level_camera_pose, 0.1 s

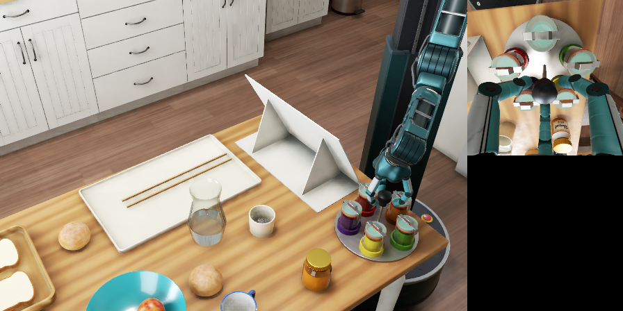R 417 1016 1017, 1 100 0, -2 0 -100, 49, tips 0 -32 152, 28 16 153, -28 16 152. Base. Camera 1155, 0 65 76, 100 0 0
R604754504501600500498500400049t500500500i500500500m500500500 B500500500

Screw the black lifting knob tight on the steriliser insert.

R605754504500600500545500411049i499500499m501499500
